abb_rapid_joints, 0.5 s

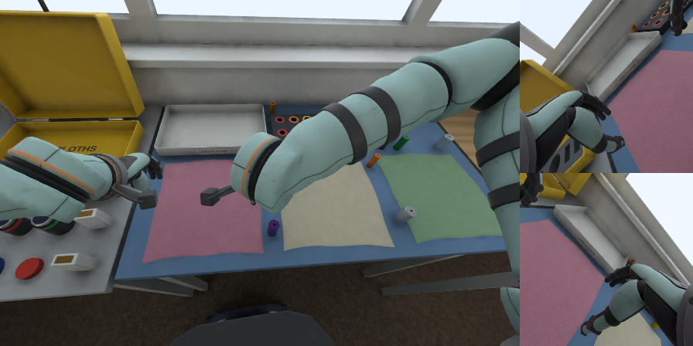R joints 116 48 -89 132 94 -107 150, 455 -40 84, 0 0 -100, 100 -5 0, 74, tips 13 -4 105, 18 82 106, 3 84 105. L joints 90 76 -67 142 86 -100 120, 464 162 85, 0 -1 -100, -100 5 0, 41, tips 13 -13 104, 18 -66 105, 4 -67 105. Torso joints 115. Base. Head -8 38. Camera 238 -11 441, 55 -11 -83, -13 -99 4
T_ROB_R: MoveAbsJ [116.5,47.9,-89.1,132.0,94.3,-106.7,149.8], vmax, fine, tool0;
T_ROB_R: g_MoveTo 74.4;
T_ROB_R: Set_thumb [12.8,-4.3,104.6];
T_ROB_R: Set_index [17.7,82.0,105.6];
T_ROB_R: Set_middle [3.4,83.5,105.3];
T_ROB_L: MoveAbsJ [89.9,75.6,-66.9,142.3,85.6,-100.2,119.6], vmax, fine, tool0;
T_ROB_L: g_MoveTo 41.0;
T_ROB_L: Set_thumb [13.0,-12.8,104.1];
T_ROB_L: Set_index [17.7,-66.3,105.1];
T_ROB_L: Set_middle [3.5,-66.5,104.8];
Set_torso [114.9];
Set_base [0.0,0.0,0.0];
Set_head [-8.1,38.0];

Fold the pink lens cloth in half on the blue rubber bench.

T_ROB_R: MoveAbsJ [112.6,46.0,-91.4,131.2,88.8,-106.4,151.2], vmax, fine, tool0;
T_ROB_R: g_MoveTo 44.7;
T_ROB_R: Set_thumb [12.8,10.5,104.6];
T_ROB_R: Set_index [17.7,68.7,105.5];
T_ROB_R: Set_middle [3.5,70.3,105.3];
T_ROB_L: MoveAbsJ [85.2,73.6,-68.8,141.5,78.5,-99.1,119.1], vmax, fine, tool0;
T_ROB_L: g_MoveTo 41.5;
T_ROB_L: Set_thumb [12.7,-12.3,104.0];
T_ROB_L: Set_index [17.7,-66.5,105.1];
T_ROB_L: Set_middle [3.5,-66.7,104.8];
Set_base [0.0,0.1,0.0];
Set_head [-8.2,38.0];
